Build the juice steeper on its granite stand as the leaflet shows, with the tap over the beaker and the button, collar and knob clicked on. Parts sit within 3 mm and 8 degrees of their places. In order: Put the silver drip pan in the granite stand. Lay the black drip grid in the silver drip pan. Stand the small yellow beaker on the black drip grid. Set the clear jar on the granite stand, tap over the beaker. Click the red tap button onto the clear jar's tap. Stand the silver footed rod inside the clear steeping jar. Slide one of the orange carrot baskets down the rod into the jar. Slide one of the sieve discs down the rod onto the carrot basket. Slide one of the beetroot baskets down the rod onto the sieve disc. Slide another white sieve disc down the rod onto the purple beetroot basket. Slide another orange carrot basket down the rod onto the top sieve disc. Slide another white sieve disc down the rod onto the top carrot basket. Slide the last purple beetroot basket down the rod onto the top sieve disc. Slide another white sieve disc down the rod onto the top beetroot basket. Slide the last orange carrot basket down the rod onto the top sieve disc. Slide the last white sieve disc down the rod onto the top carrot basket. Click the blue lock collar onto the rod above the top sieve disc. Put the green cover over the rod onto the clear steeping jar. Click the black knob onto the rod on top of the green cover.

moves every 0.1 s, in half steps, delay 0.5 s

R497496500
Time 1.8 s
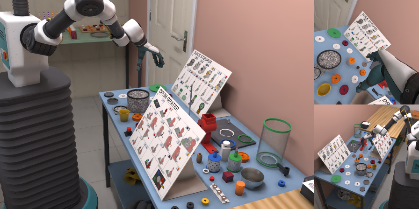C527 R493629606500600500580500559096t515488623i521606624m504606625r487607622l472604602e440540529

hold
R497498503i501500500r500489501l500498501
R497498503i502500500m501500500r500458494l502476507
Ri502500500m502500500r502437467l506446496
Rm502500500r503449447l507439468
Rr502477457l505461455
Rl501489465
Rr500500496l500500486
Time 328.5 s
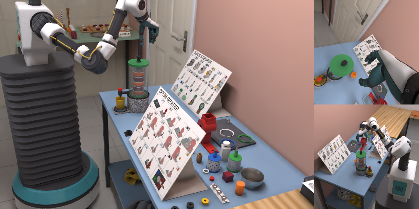C527 R490605628500600500560500580060t515509624i523584625m506584625r490540566l479539559e432617583

hold
hold
hold
hold
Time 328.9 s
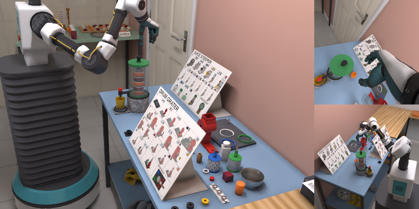C527 R490605628500600500560500580060t515509624i523584625m506584625r490540566l479539559e432617583

hold
hold
hold
hold
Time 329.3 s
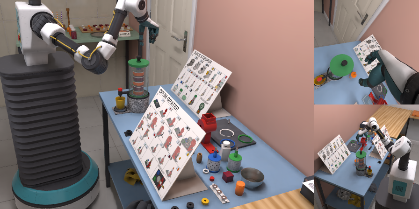C527 R490605628500600500560500580060t515509624i523584625m506584625r490540566l479539559e432617583

done
